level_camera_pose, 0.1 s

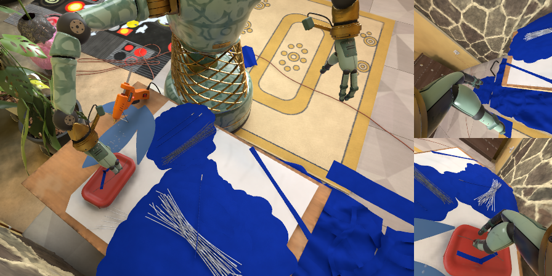R -262 718 370, 2 98 21, 65 14 -74, 5, tips 13 27 104, 13 52 105, 5 37 62. L 327 518 502, 0 100 0, -31 0 95, 81, tips 13 10 103, 18 -89 104, 3 -89 105. Camera 785, 0 84 54, 100 0 0
R434679343502598521565514426005t500500500i500500500m500500500 L582629375500600500469500595081t500500500i500500500m500500500

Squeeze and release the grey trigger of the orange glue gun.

R434679343502598521566515426005t500499500
